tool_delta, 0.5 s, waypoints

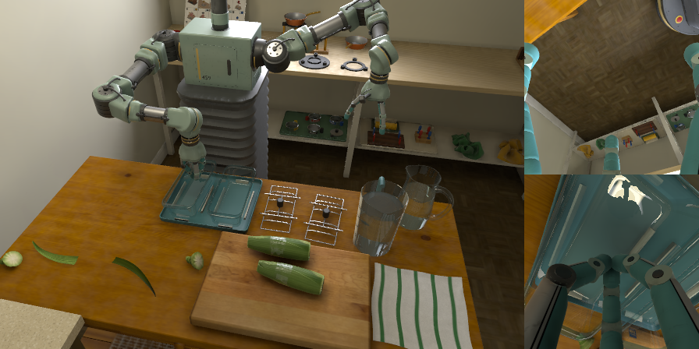R -243 938 1101, 0 100 -1, 98 0 -20, 0, tips 0 -8 148, 7 4 148, -6 4 148. L 386 769 1215, 0 100 0, -98 0 22, 142, tips 0 82 147, 71 -41 147, -71 -41 147. Base. Camera 1031, 0 65 76, 100 0 0

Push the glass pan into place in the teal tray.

R551468519500500500501t500503498i492495496m507495496 L500500500500500500500
